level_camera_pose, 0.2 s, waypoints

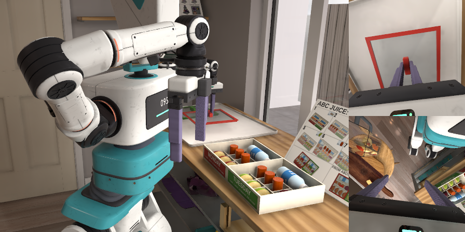R 35 295 739, 0 100 0, 44 0 90, 128. L 188 523 1763, 0 100 0, -95 0 -30, 19. Base. Camera 1394, 0 29 96, 100 0 0
R509574435500600500544500590128 L547631691500600500405500470019 B500500500

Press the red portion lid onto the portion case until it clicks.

L548617684500600500405500468000
